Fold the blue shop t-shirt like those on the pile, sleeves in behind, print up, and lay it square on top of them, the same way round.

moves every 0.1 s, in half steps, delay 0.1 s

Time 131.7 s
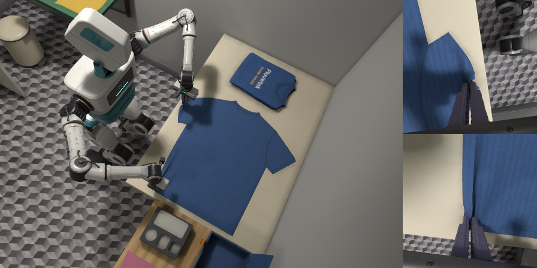C565 R478902360500600500588499453005e404817354 L509899484500600500412501547005e505809556

R474492512 L477482511
R471494515 L474482512
R470494517 L473482516502500501500
R467494518 L471480515
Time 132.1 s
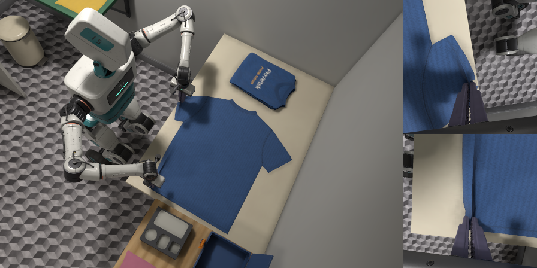C565 R472900363501600500588499453005e398817352 L504895486501600500412501547004e503807559

R467494518 L471480515
R466494517 L470482517
R466494517 L470482517e485488517
R467494518 L471482515
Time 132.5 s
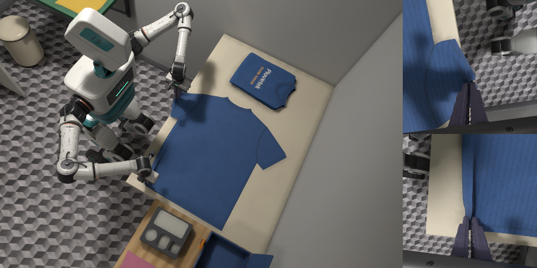C565 R465898367501600500588499453005e392816351 L497891490500600500412500547004e500806563

R467496518e474494499 L471482515
R467496518 L473482516
R469496519 L473482516
R471498515 L474484514
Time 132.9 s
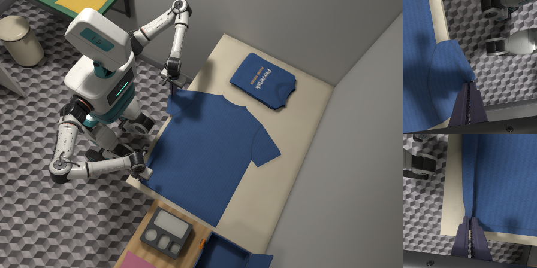C565 R458897371501600500588499453005e386816351 L491887493501600500412500547004e497805567

R474498514 L476486513
R476496513 L479488512
R479496512 L482490510
R480498511 L483490508
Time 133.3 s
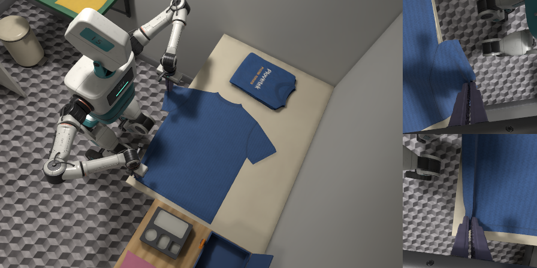C565 R452897374501600500588499453005e381817350 L486884496501600500412500547004e495804570

R483500508 L486492507
R489500506 L489494506
R494500504 L494496504
hold
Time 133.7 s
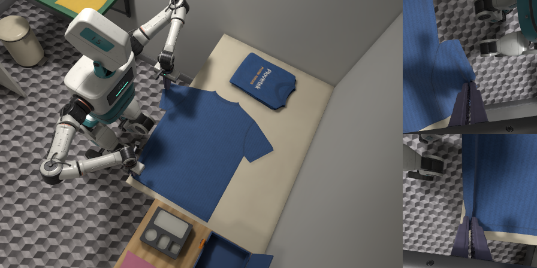C565 R449896375500600500588499453005e379818350 L483882497500600500412500547004e495804571

L500500500
hold
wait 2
R503498499 L506494496
R503494497 L512488492
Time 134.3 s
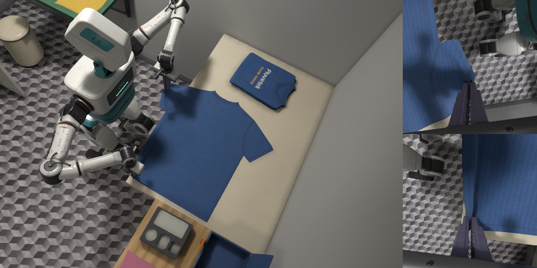C565 R449896375500600500588500453005e379818350 L484882497500600500412500547004e495804570

R506494496 L518484490
R506494496 L520482489
R508492497 L521480488e499488493
R509492495 L524478487e497484492
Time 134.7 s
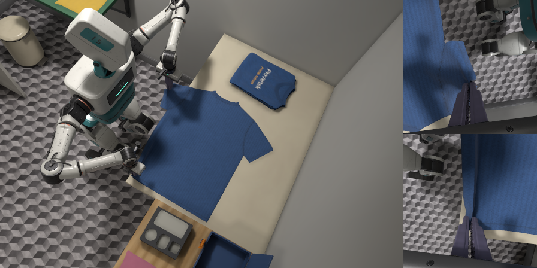C565 R451895374500600500588500453005e380817350 L488878495500600500412500547004e495802569

R510492493 L529478485
R511492494 L530478483
R512492492 L532476484
R512492492 L533476482
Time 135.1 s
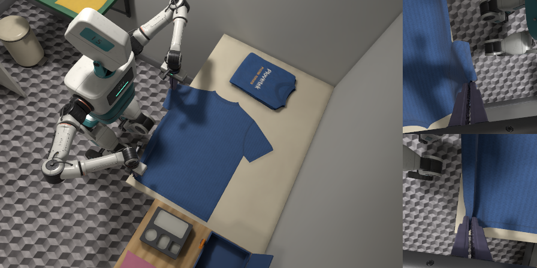C565 R453893373500600500588500453005e382816351 L494873491500600500412500547004e495800566

R512492492 L536476479
R513492491 L539478478
R515494491 L541480477
R515494491 L541482477
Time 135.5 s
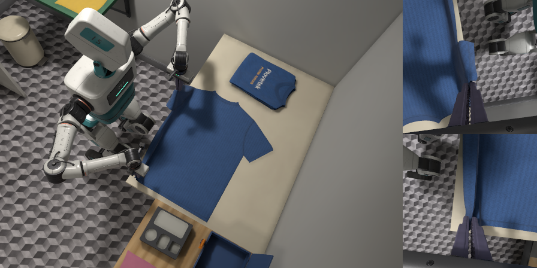C565 R456891371500600500588500453005e384815351 L503868487500600500412500547004e497799561

R515494491 L542482475e505490476
R515494491e514490504 L544484476e505490474
R515496491 L544488476e508494473
R518496490 L545492474e509496471
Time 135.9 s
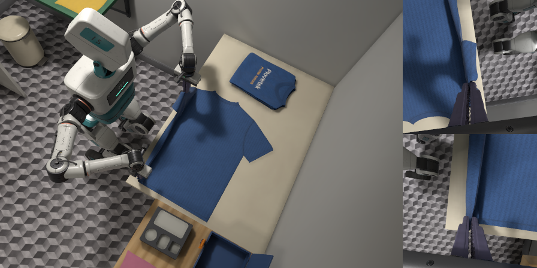C565 R459890369500600500588500453005e387813352 L512865482500600500412500547004e499797555

R516498490 L547494473
R517500488 L547498473
R516502490 L545508474
R515504491 L547520475
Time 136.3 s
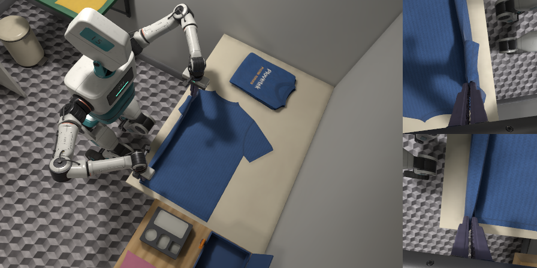C565 R463890367500600500588500453005e390813352 L522864476500600501412499547004e502798548

R515506491 L547532475
R515510491 L545540474
R515512491 L545544474
R515512491 L545544474e513518466
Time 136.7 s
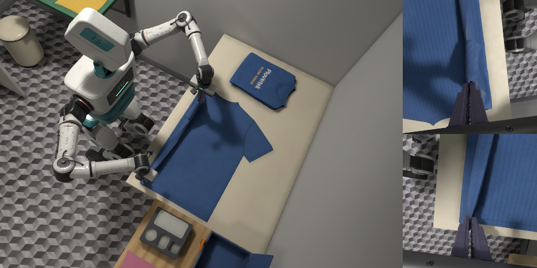C565 R466892365500600500588500453005e393814352 L532873470500600501412499547004e506802540

R512512492 L542544475e511518466
R512514492 L541544477e512522468
R512512492 L540544479
R512512492 L539540478
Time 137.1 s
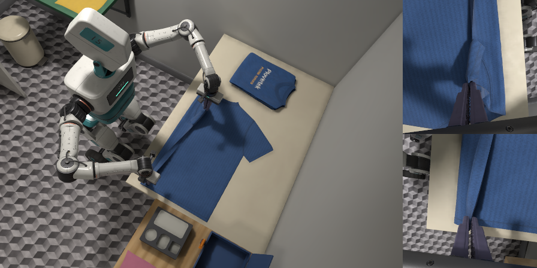C565 R469895364500600500588500453005e396815352 L542882466500600501412500547004e508807532

R510512493 L536538479
R510512493 L533538480
R510510493 L533536482
R511510494 L530532483
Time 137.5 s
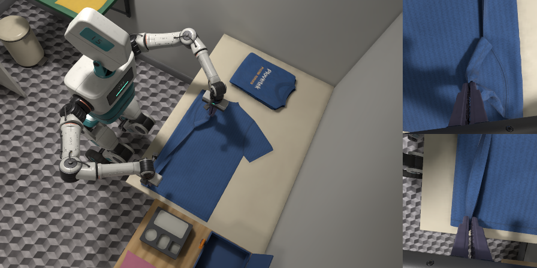C565 R471897362500600500588500453005e398816353 L549891461500600501412500547004e511813525

R510510493 L527530484
R509508495 L526528486
R506508496 L524524487
R506508496 L520522489
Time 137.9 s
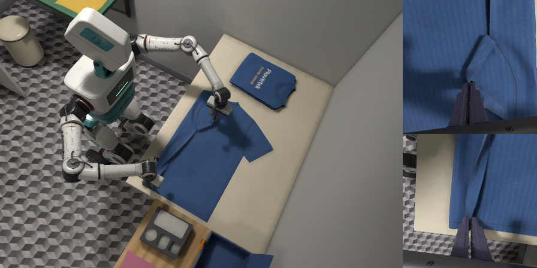C565 R473899361500600500588500453005e400817353 L555897458500600500412500547004e511819518

R506506496 L518520490
R505504498 L515516491
L509508495
hold
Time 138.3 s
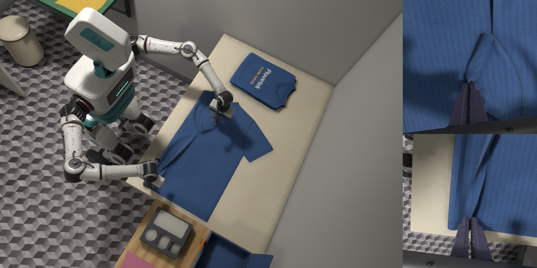C565 R474900361500600500588500453006e401817353 L558900457500600500412500547004e511822515

hold
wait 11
R503502497500500500505 L505502498498500499510
R509502495500500500515 L509502495500500500516
R511500494 L511502494
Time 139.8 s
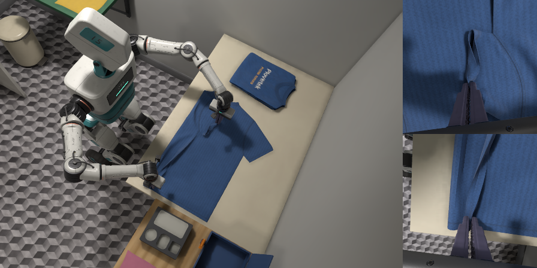C565 R475900360500600500588500453006e402817353 L558900456500600500412500547004e511823514

R510500493500500500523 L510500493500500500526
R506500496 L509500495
R505500498
R503500497 L503500497
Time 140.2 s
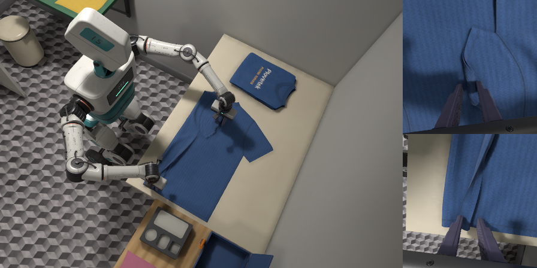C565 R477900360500600500588500453030e403817354 L560900455500600500412500547030e511824511

hold
R503500499 L503498499
R503498497 L503498497
R509496495 L510496493497500497500
